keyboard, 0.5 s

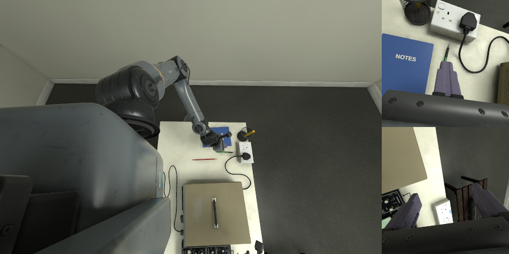R 288 715 -296, 48 87 2, 87 -48 4, 94. L 212 859 202, 58 82 -3, 6 -8 -100, 0. Base. Camera 990, 0 93 36, 100 0 0

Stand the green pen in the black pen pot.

L> a4 f21 s4 i2 e2 z24
